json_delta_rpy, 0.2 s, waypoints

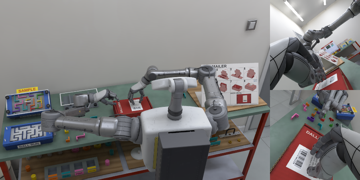R 582 109 109, -7 0 -100, -8 100 0, 30, tips 15 27 134, 25 73 135, 7 73 135, -11 74 131. L 527 250 160, 9 -78 -62, -7 61 -79, 5, tips 16 -36 134, 17 -66 135, 7 -47 80, -11 -43 71. Base. Camera -941 320 1274, 81 -11 -57, -12 -99 1

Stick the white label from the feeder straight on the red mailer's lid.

{"right": {"position": {"x": -1.4, "y": -0.3, "z": -1.1}, "rotation": {"roll": 0.0, "pitch": 0.2, "yaw": 0.2}, "thumb": {"thumb_x": 0.6, "thumb_y": -0.1, "thumb_z": 0.1}, "index": {"index_x": 0.1, "index_y": -0.5, "index_z": 0.1}, "middle": {"middle_x": 0.0, "middle_y": -0.1, "middle_z": 0.0}, "ring": {"ring_x": 0.0, "ring_y": 0.2, "ring_z": 0.0}}, "left": {"position": {"x": 0.4, "y": -0.1, "z": -0.9}, "grip": 0.05, "thumb": {"thumb_x": -0.3, "thumb_y": 0.2, "thumb_z": 0.0}, "index": {"index_x": 0.1, "index_y": 0.5, "index_z": -0.1}, "middle": {"middle_x": 0.0, "middle_y": 0.0, "middle_z": 0.1}, "ring": {"ring_x": 0.0, "ring_y": -0.1, "ring_z": -0.3}}, "base": {"forward": -0.1, "left": 0.2, "turn_left": 0.0}}
